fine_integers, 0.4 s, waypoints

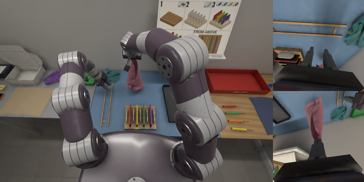R 550 67 1181, 53 1 -85, 2 100 2, 1. L 516 261 923, 0 -37 -93, 100 -4 2, 34. Base. Head 5 57. Camera 13 7 1672, 54 4 -84, 8 -100 0
55017,6733,118081,269,25875,188,89,51562,26141,92261,20489,19660,-3763,3409,0,0,0,795,9983

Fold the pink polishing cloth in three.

55722,7100,118443,4033,25499,1290,6,51566,26140,92259,20488,19659,-3763,3409,20,-19,0,815,9981
